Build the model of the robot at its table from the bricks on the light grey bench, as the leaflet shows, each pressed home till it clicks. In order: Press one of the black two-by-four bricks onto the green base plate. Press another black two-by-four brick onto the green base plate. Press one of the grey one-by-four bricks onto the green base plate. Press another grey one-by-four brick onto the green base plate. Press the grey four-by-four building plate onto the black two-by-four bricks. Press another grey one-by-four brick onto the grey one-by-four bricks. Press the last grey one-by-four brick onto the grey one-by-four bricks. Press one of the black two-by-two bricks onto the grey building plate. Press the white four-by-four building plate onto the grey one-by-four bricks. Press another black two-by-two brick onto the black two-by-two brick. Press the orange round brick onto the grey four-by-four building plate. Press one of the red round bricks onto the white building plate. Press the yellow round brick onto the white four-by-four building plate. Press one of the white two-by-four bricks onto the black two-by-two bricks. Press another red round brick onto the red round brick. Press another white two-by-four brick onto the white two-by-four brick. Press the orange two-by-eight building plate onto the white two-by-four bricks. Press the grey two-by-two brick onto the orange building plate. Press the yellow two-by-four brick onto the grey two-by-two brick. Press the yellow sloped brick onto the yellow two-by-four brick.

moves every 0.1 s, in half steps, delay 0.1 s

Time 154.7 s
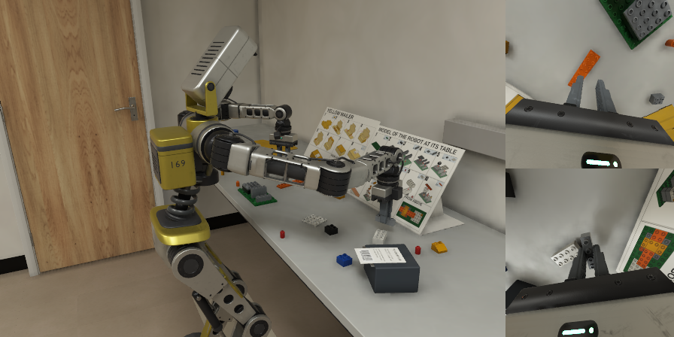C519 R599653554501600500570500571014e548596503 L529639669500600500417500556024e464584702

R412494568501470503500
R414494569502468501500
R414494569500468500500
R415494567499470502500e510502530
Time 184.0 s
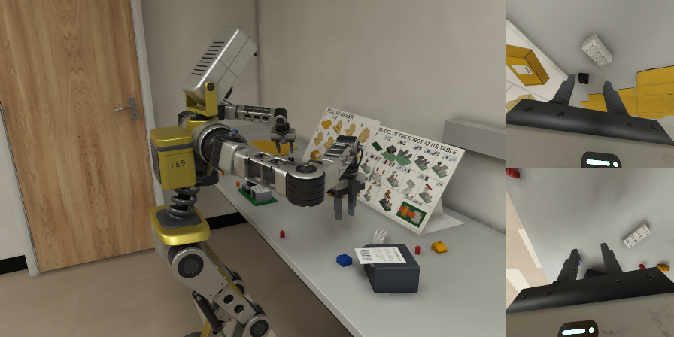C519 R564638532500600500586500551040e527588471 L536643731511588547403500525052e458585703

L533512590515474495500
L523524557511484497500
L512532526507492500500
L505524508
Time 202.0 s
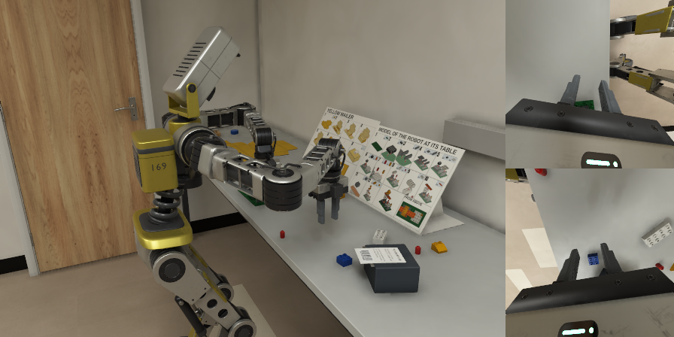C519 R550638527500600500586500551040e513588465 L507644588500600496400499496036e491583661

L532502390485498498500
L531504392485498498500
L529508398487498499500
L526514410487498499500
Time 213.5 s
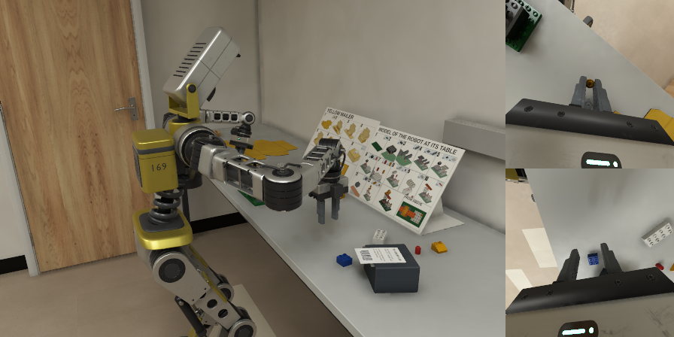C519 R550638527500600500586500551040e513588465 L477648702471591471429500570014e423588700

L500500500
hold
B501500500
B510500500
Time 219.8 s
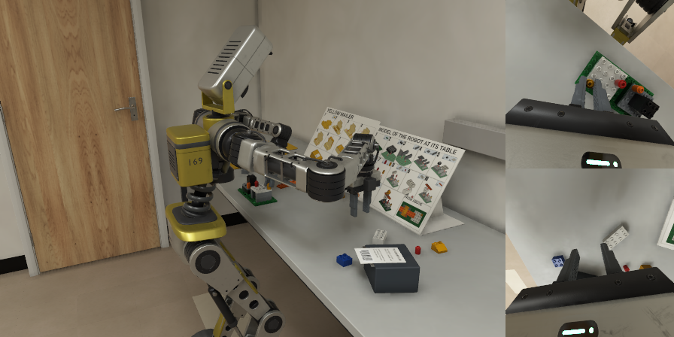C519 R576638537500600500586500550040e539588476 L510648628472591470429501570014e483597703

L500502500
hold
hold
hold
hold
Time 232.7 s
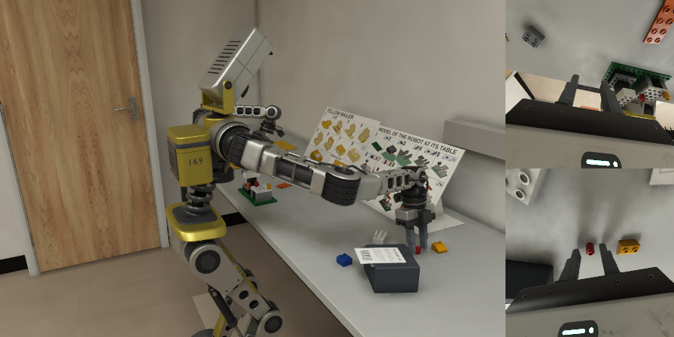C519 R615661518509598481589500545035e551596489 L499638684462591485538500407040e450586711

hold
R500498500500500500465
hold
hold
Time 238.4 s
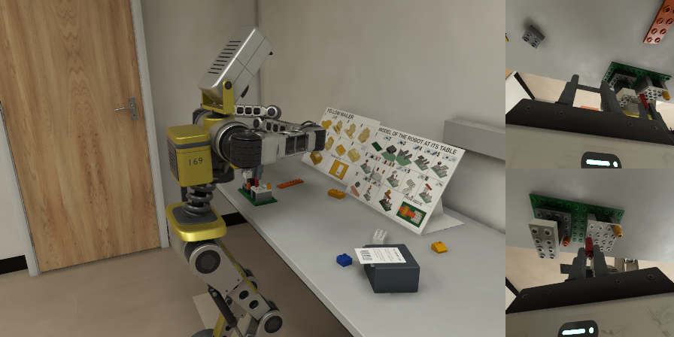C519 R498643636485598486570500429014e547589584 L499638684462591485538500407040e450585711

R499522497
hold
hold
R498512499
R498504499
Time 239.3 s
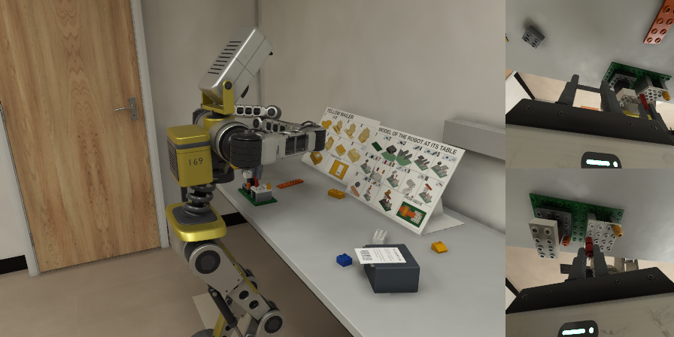C519 R498642636485598486570500429014e547589584 L499638684462591485538500407040e450586711

hold
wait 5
R500502500
R500506500
R500510500
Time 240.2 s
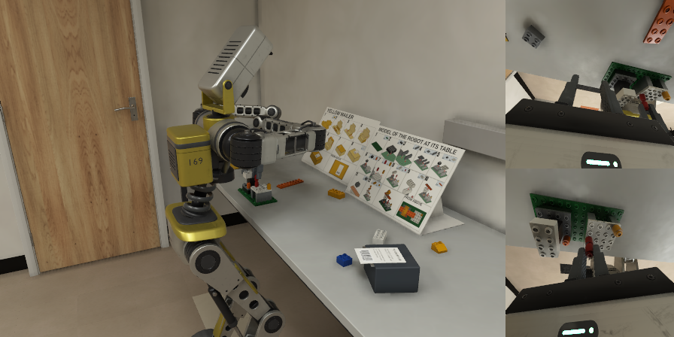C519 R498642636485598486570500429014e547589584 L499638684462591485538500407040e450585711

R500512500
R500514500
R501514498498500499500
R501512498
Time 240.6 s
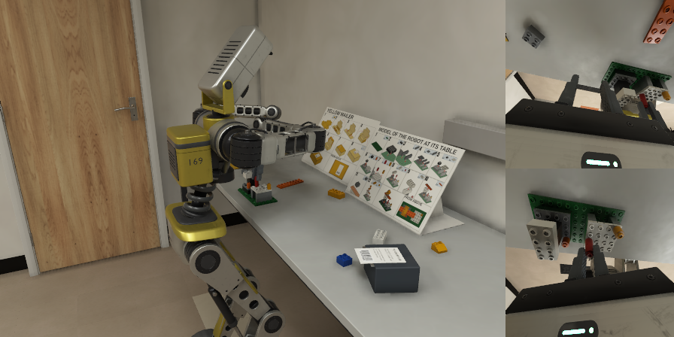C519 R498644636485598486570500429014e547590584 L499638684462591485538500407040e450585711

R501514498
hold
hold
R500508500
R500502500500500500510
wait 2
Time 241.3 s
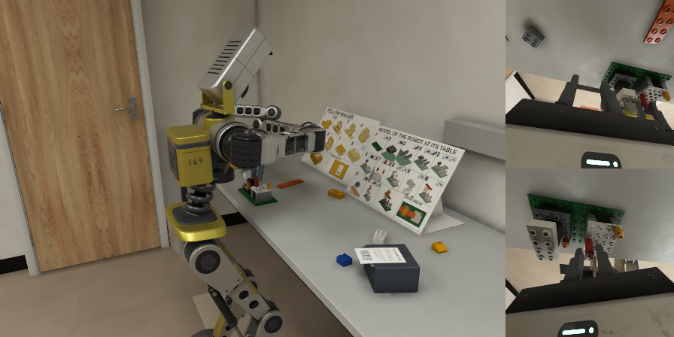C519 R498644636485598485570500429024e546590584 L499638684462591485538500407040e450586711

hold
R500498500
hold
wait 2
R501476498
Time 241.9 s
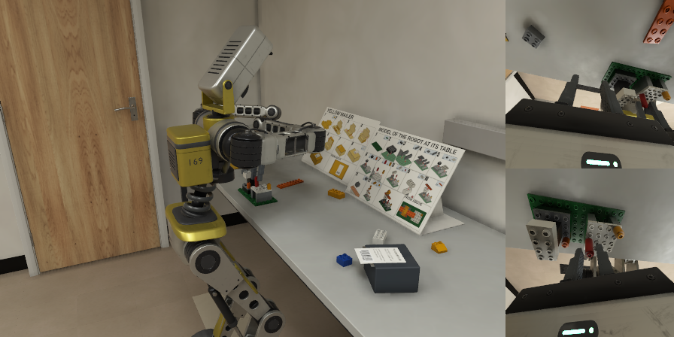C519 R498644636485598485570500429024e546590584 L499638684462591485538500407040e450585711

R508454491500498500500
R531458465501496498500
R556476441502494497527
R570488426502494497500
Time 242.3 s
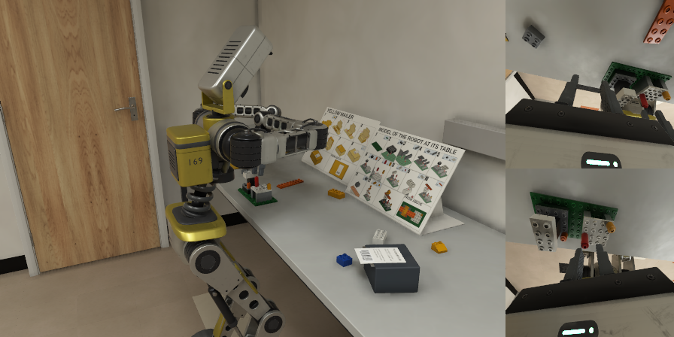C519 R501637633486598486571500430024e549587581 L499638684462591485538500407040e450585711

R574496424502494497500e550492413
R574500424502492497500e545494406
R572502423502492497500e538496401
R572502423502492497500
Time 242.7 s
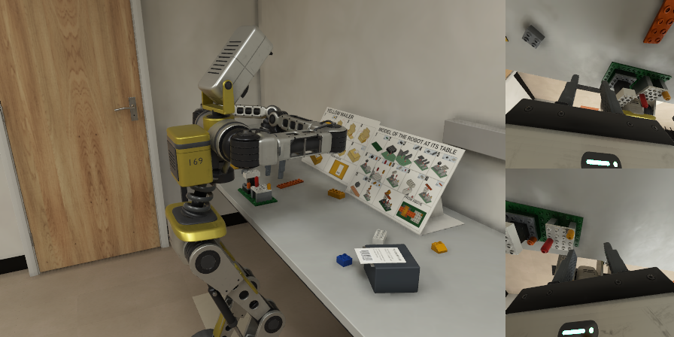C519 R517635617489599488575500434051e561586562 L499638684462591485538500407040e450585711

R574502424502492497500
R574502424502492497500
R572502423502492497500
R572502423502494497500
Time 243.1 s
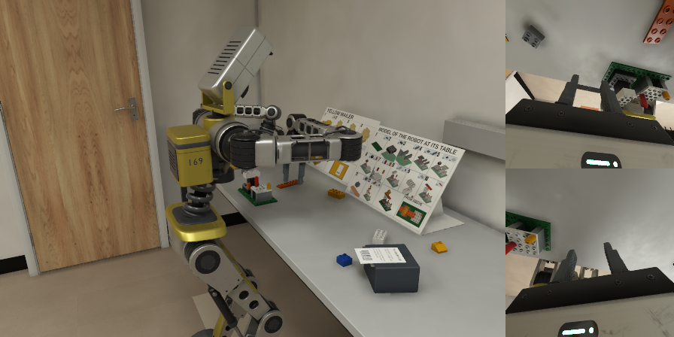C519 R534636600492599490579500438051e566586540 L499638684462591485538500407040e450586711

R572502423504494498500
R572504423504492498500
R572504423502492497500
R574502424502494497500
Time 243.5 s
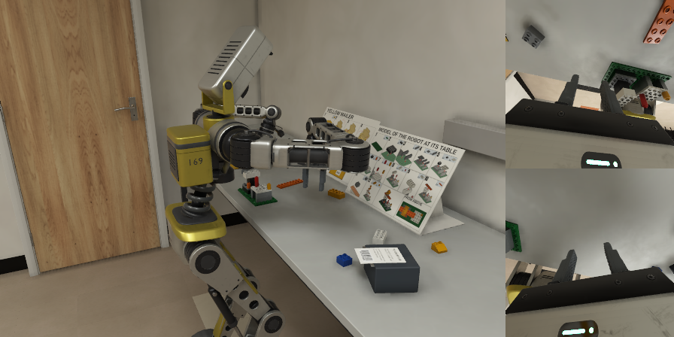C519 R550636584494600493582501443051e565586517 L499638684462591485538500407040e450586711

R574502424502494497500e468490419
R572502423502492497500
R571502424504492498500
R573506425504492498500
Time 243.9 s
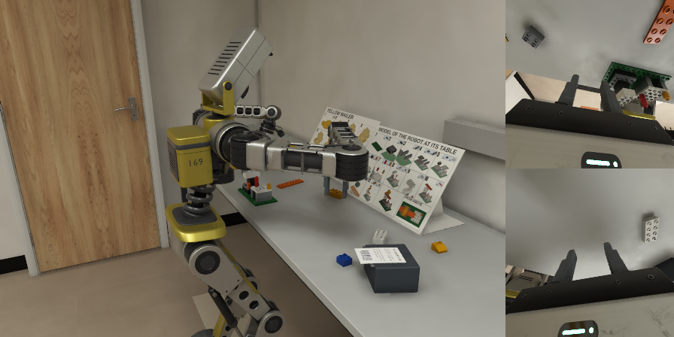C519 R566637567496600495585500447051e559585499 L499638684462591485538500407040e450586711

R574510424502492497500
R571514424502492497500
R567520427504494498500
R562534435505494496500
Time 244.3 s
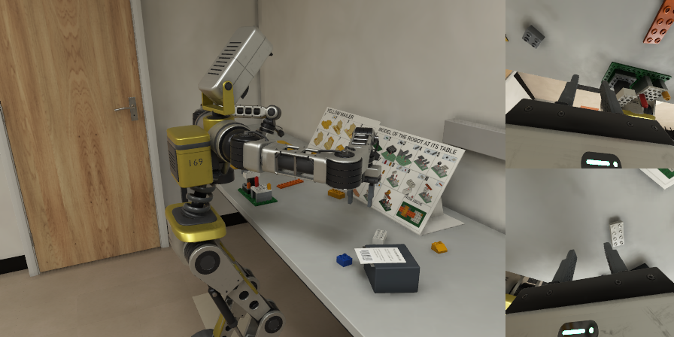C519 R582639551498600497588500452051e552586488 L499638684462591485538500407040e450586711

R550544446502494497500
R529548469501496498500e494502494
R512542489501498498500e498502499
R503524499
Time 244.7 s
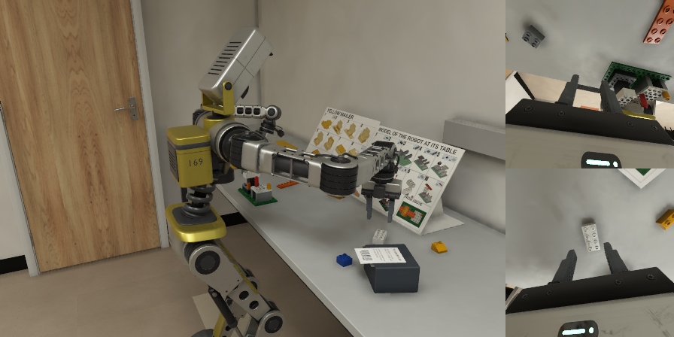C519 R593647540499600500590501456051e548588484 L499638684462591485538500407040e450586711

hold
hold
hold
R501526503500502500500
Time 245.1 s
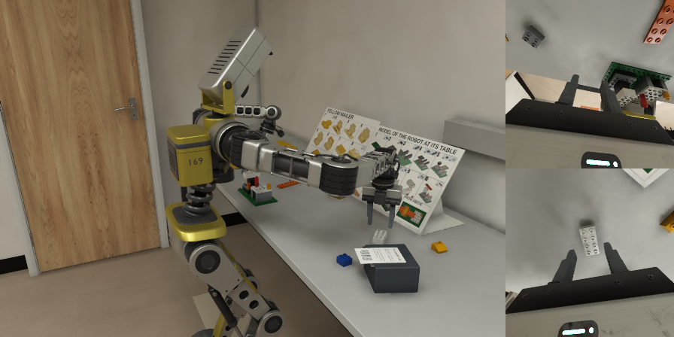C519 R593650540500600500590500456051e548588484 L499638684462591485538500407040e450585711

R501552503500504500500
R502556501500504500500
R500542500
R500524500
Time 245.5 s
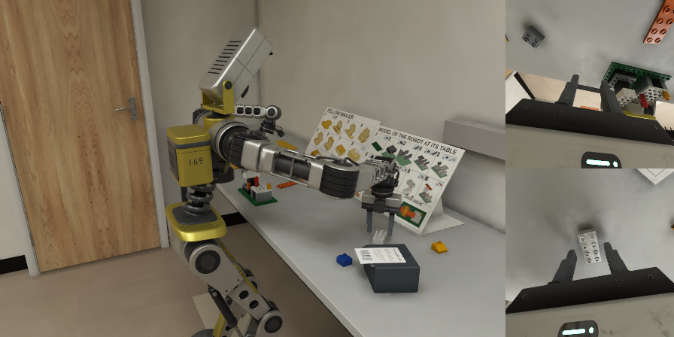C519 R594659541500600500589500454051e549591485 L499638684462591485538500407040e450585711

hold
hold
R500498500500500500460
R500500500500500500460
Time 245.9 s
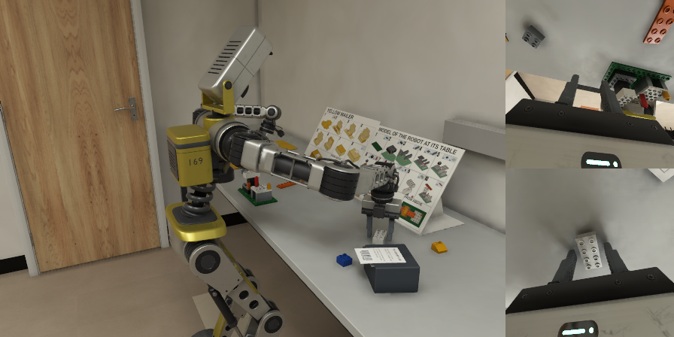C519 R594662541500600500589500454051e549592486 L499638684462591485538500407040e450585711

R500500500500500500464
hold
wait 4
R499474502500496500500
R500448504500490500500
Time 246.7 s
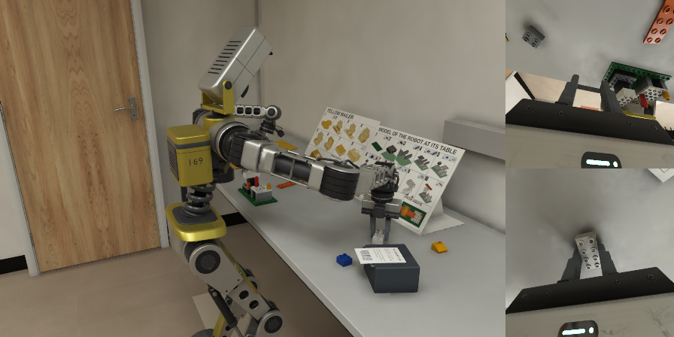C519 R594662541500600500589500454030e549592486 L499638684462591485538500407040e450585711

R496438514500482500500
R494444520500478500500
R497464517500484500500
hold
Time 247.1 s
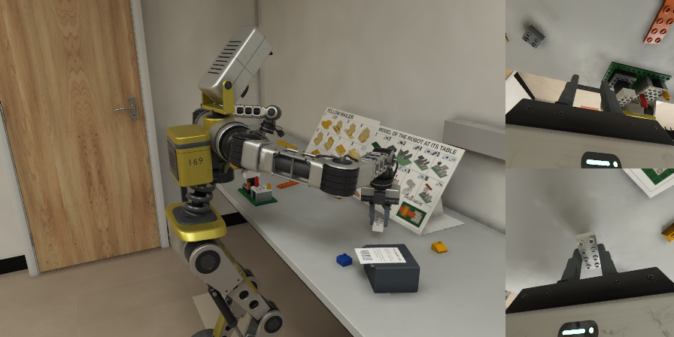C519 R593650543500600500594500465030e549589486 L499638684462591485538500407040e450585711

hold
R501500498
B499500501
B498500508
B495500520
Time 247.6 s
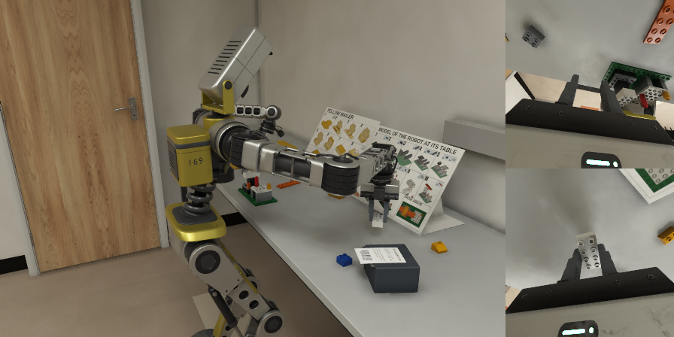C519 R593648544500600500595500467030e550589486 L499638684462591485538500408040e450585711

R501500503 B492500535
L497500501 B489500548
B487499559
R499500502 B486499567
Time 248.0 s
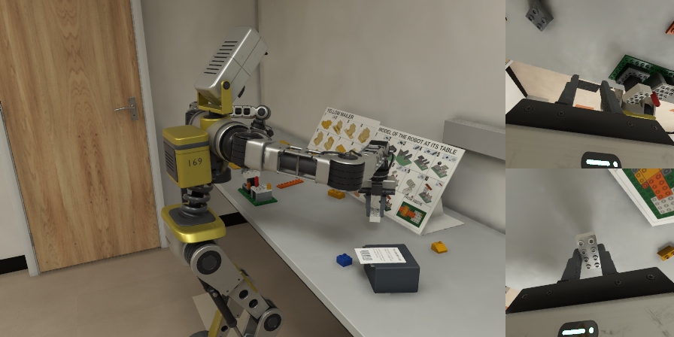C519 R593648556500600500597500477030e556589494 L486638686464591481547500412040e434585708

R499500502500498500500 B485499572
L499500501 B484499573
B484499571
B486499566
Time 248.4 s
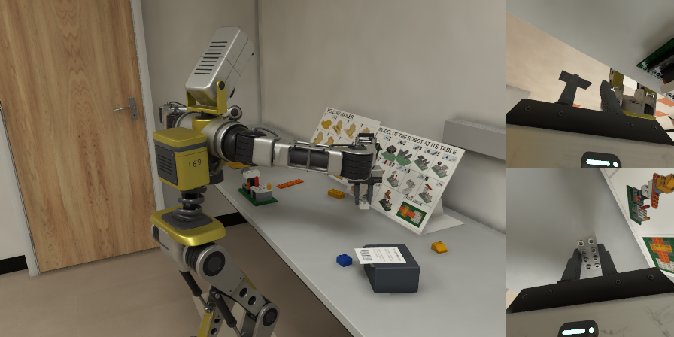C519 R589648582500600500600500498030e566589513 L457638686469591474564500423040e402585697

B488499558
B490499547
R502500499 L502500499 B492500534
B496500520
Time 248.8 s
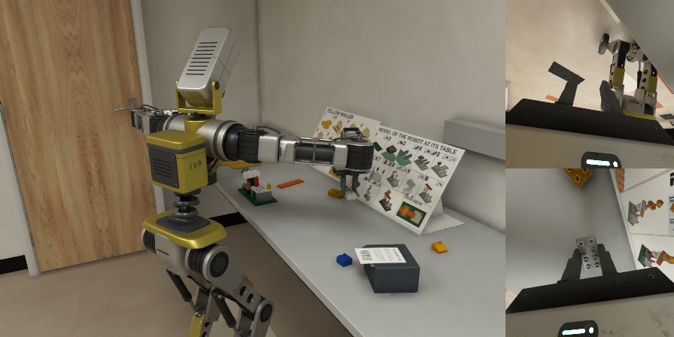C519 R582648602500600500599500516030e571589531 L433638682474591469577500436040e377585682

R502500499 L503500501
R503500496500502500500
R501500497
L500500500
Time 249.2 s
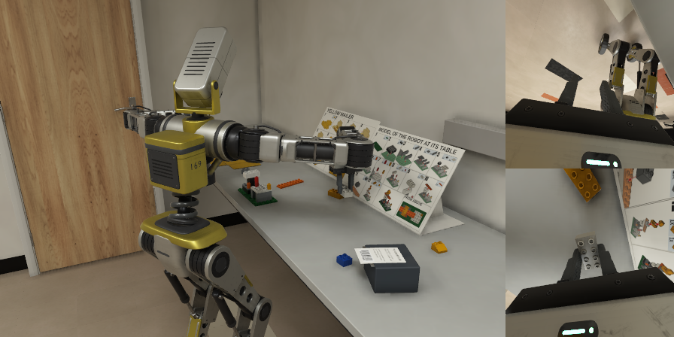C519 R580648605500600500598500519030e572589534 L429638680475591468579500439040e373585679

hold
hold
hold
R478494514500498500500
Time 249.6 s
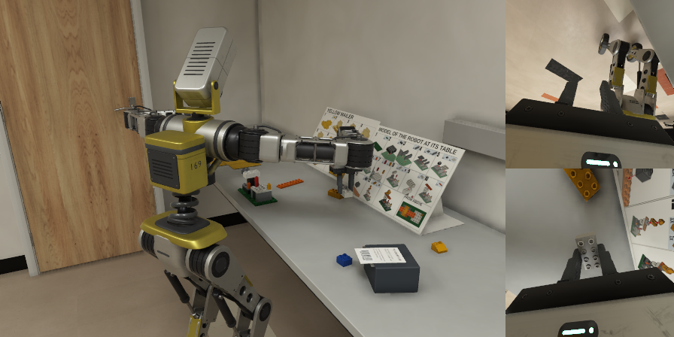C519 R580648605500600500598500519030e572589534 L429638680475591468579500439040e373585679

R451488528
R429484542500496500500
R417482548500494500500
R411480554500494500500
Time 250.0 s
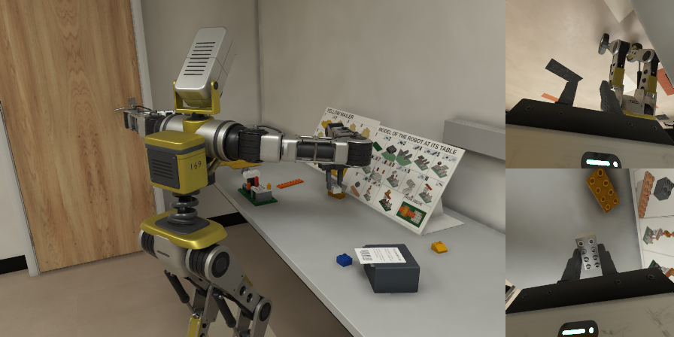C519 R569646612500600500598500521030e572589538 L429638680475591468579500439040e373585679

R409480555500494500500e502494569
R406480554501494502500
R406478554501494502500
R406478554500492500500
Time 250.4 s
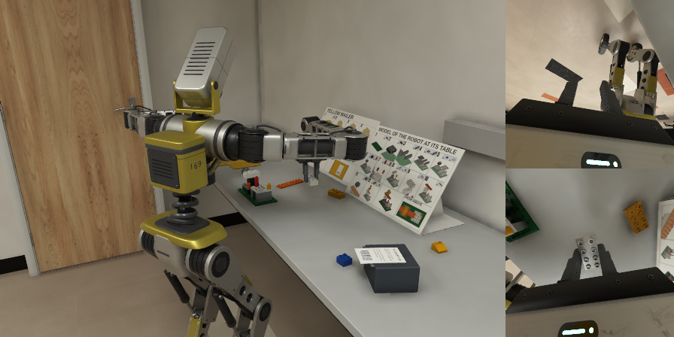C519 R548641623500600500597500525030e573588553 L429638680475591468579500439040e373585679

R407478556500492500500
R407480556500494500500
R407480556501494502500e467486592
R407480556501494502500
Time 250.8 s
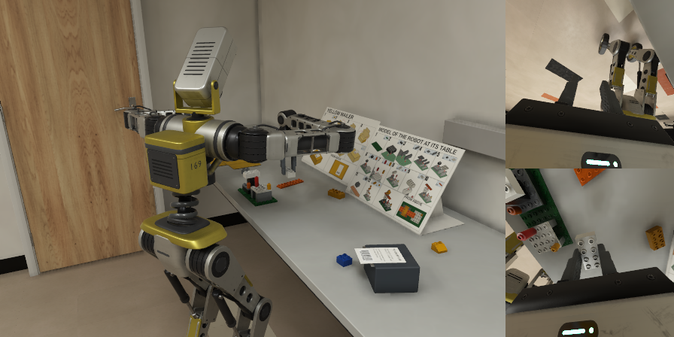C519 R528637635501600500595499530030e568588572 L429638680475591468579500439040e373585679

R408480553500494500500
R406482554500494500500
R407484556501494502500
R414492552501494502500
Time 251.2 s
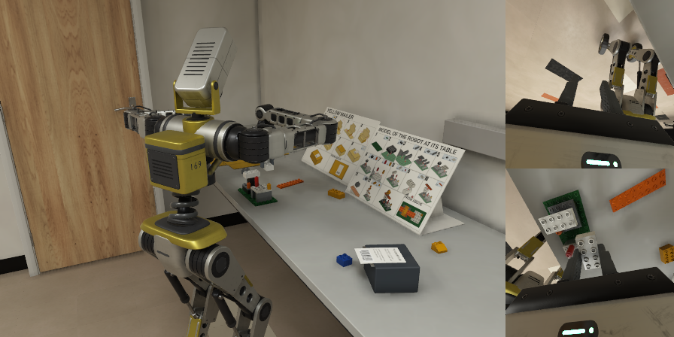C519 R507633646500600500594500535030e557585591 L429638680475591468579500439040e373586679

R426502544
R453518527502496499500
R481530510
R496522502
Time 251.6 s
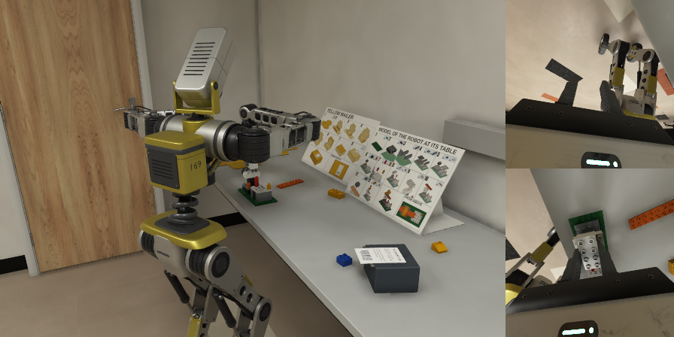C519 R494634654501600500593499538030e546585604 L429638680475591468579500439040e373586679

hold
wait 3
R503500501
hold
hold
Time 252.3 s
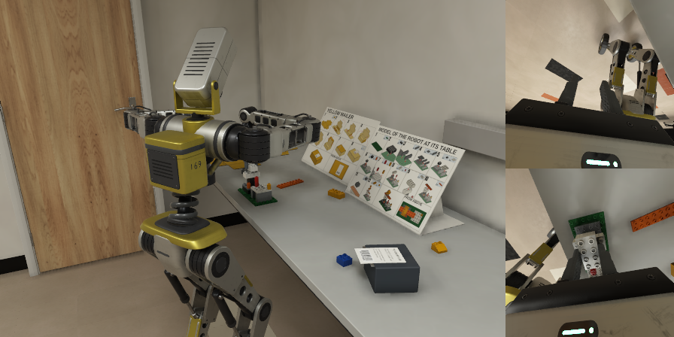C519 R494636654500600501593499538030e545587604 L429638680475591468579500439040e373586679

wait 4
R500506500
R499512498498500501500
R499514498
R500512500
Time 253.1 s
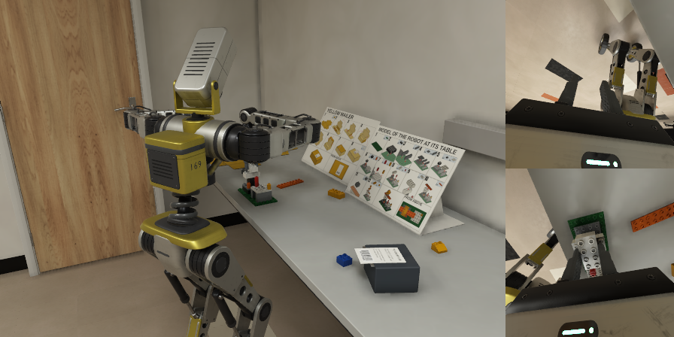C519 R494638654500600500593500538030e545588604 L429638680475591468579500439040e373586679

R500512500
R500516500
R501522497
R501524497e504504495
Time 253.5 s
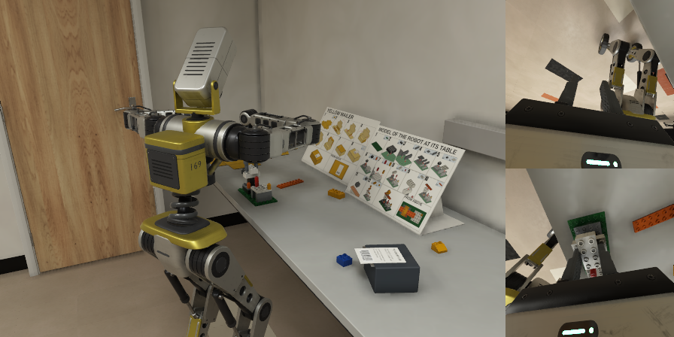C519 R494639654500600500593500538030e545589603 L429638680475591468579500439040e373586679

R501526497
hold
hold
hold
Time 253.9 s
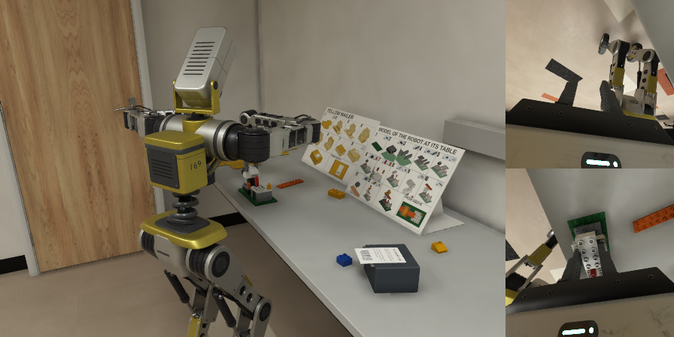C519 R494639654500600500593500538030e546588603 L429638680475591468579500439040e373585679

R500514500
R500504500498500501510
R500502500
hold
hold
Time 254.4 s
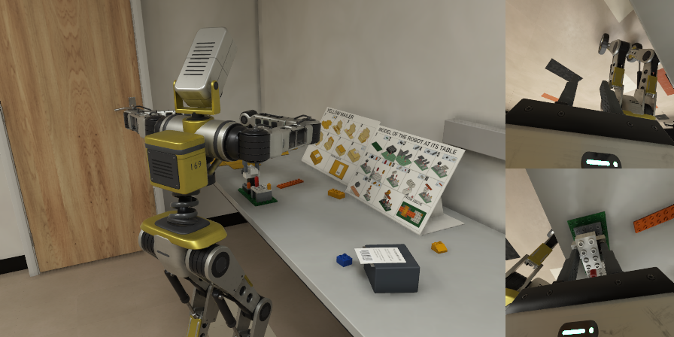C519 R494640654500600500593500538040e546588603 L429638680475591468579500439040e373586679

hold
hold
R502474499502498499500 L525502505502502499511
R507452492502496499500 L554504508504504495500
R523458463500488500500 L579506513506506494500
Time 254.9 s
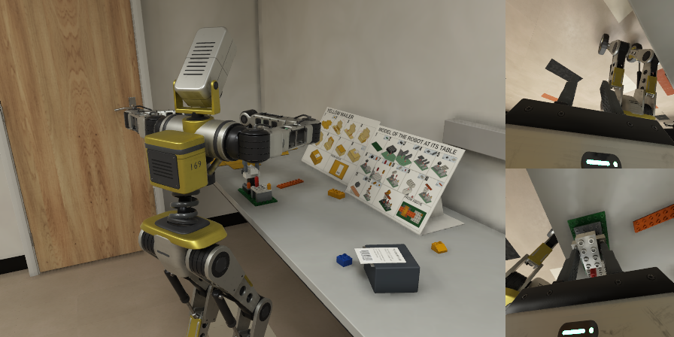C519 R494638653500600500592500538040e546587603 L431638681475591468579500438051e375586680

R540476431500478500500 L592506515508508494500
R553490416500474500500 L601506516510508493500
R554498410500474500500 L604506517509508491500
R553504408497474499500 L605506515509510491500
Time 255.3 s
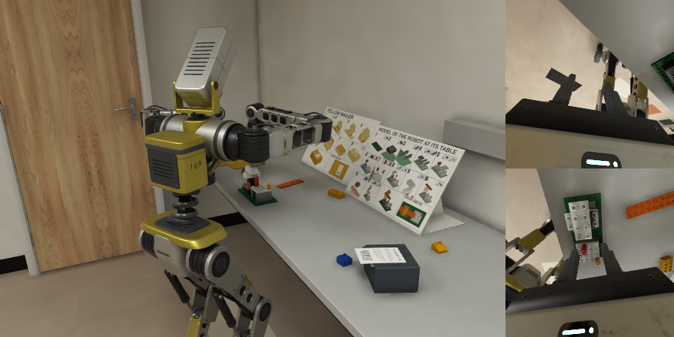C519 R502631641500600501586499551040e556585594 L450639684477594475575501434051e391587686

R553506408497472499500e550502410 L604506513509510491500
R554512410498472501500e545502401 L605506510509508491500
R552518414500474500500 L605508506509508491500e589498498
R540528431499478498500 L606508500511508490500e587492493
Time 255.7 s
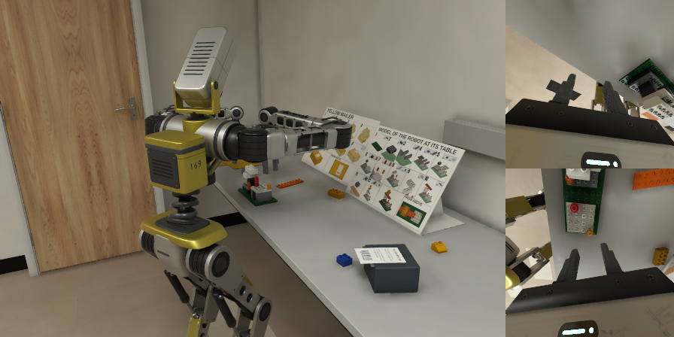C519 R514632622500600501574500567040e568586574 L473640687482597482571500429051e411588689

R528536451497482499500 L605508494511508490500
R515526474498488501500 L603510486509510491500
R505508493 L603508477508510489500
L598508466508508489500
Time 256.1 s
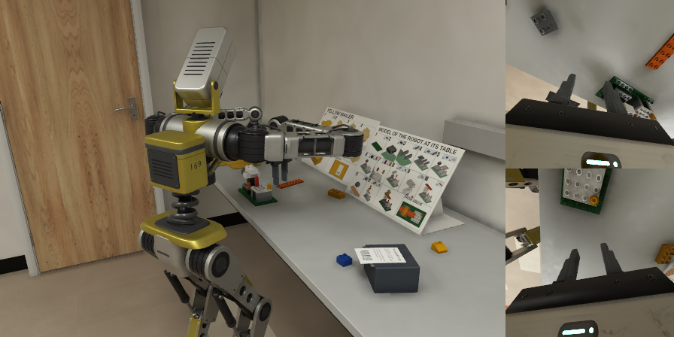C519 R521638611500600500565500576040e572588560 L496642687487599489566501425051e430588687

L593510458508508489500
L590510448508510489500
L588512444508508489500e569502459
L580518446506508490500e562498458
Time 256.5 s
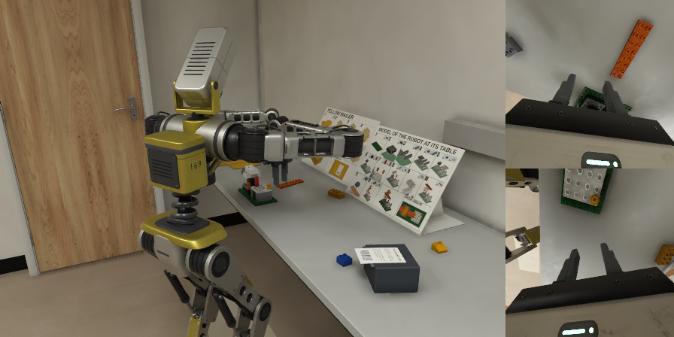C519 R521638611500600500564500577040e572588560 L516644678494600495561500421051e447589680

L567524456505508493500e553508459
L542532473503504494500e529516473
R500500500 L519536488503502496500
L504524498
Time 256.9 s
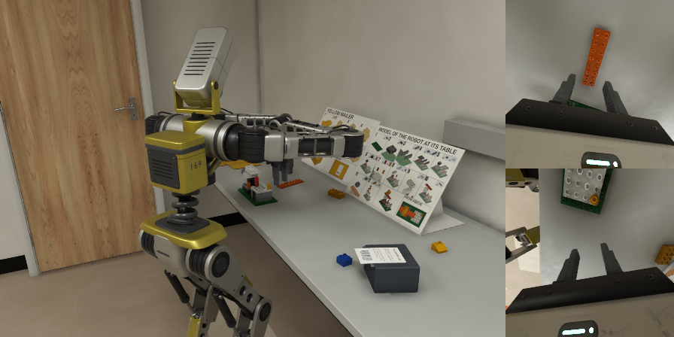C519 R521638611500600500564500576040e572588560 L531649669499600499557500418051e459591672

hold
L500500500
hold
L503502501
L515512510
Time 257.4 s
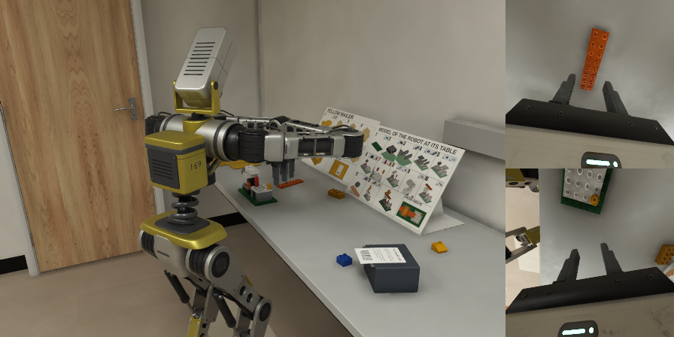C519 R521638611500600500564500576040e572588560 L531652668499600500557501418051e459592671

L528526519
L535536522
L531540520
L517536511
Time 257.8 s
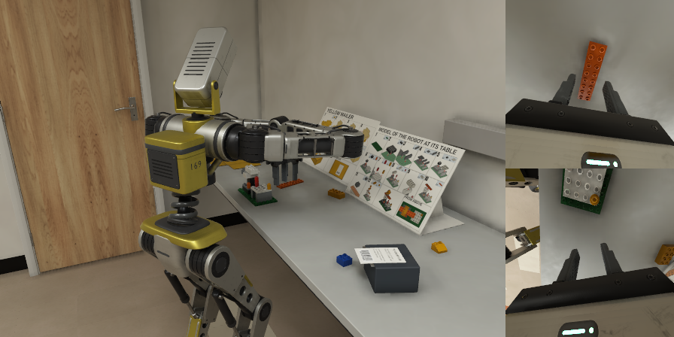C519 R521638611500600500564500576040e572588560 L536657672499600500557500418051e465594666

L505530504501502497500
L501516502
L501506502500500500500
hold
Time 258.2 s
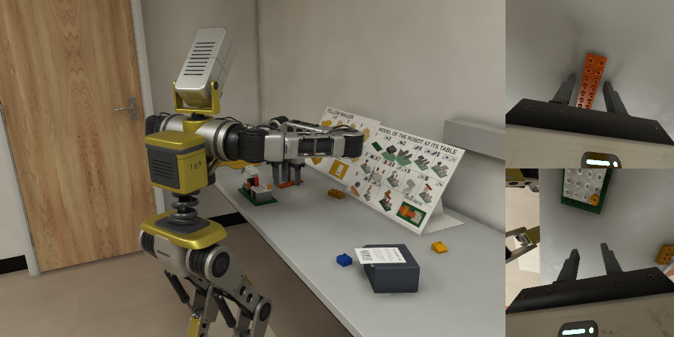C519 R521638611500600500564500576040e572588560 L538663673500600500556500417051e468597662

L500500500500500500460
L498500501500500500460
L498500501500500500464
L500500500
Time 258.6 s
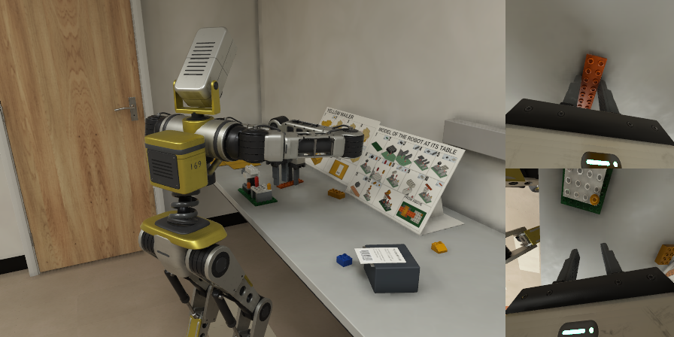C519 R521638611500600500564500576040e572588560 L538663673500600500556500417031e468597661

hold
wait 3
L502500499
hold
hold
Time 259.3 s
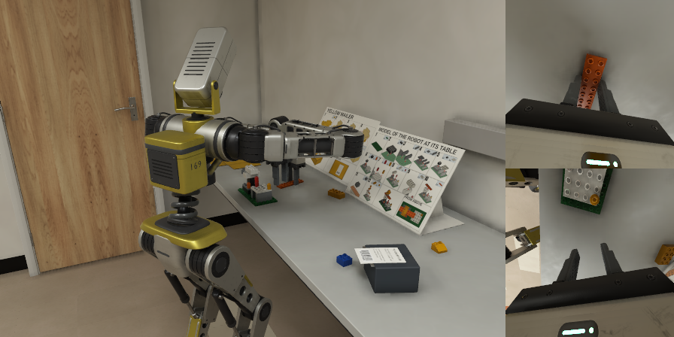C519 R521638611500600500564500576040e572588560 L539663673500600500556500417031e468597661

hold
R521500484 L500476500500494500500
R543500466500502500500 L497450499500484500500
R559500449 L494438497500474500500
R567500442500502500500 L487442493500468500500
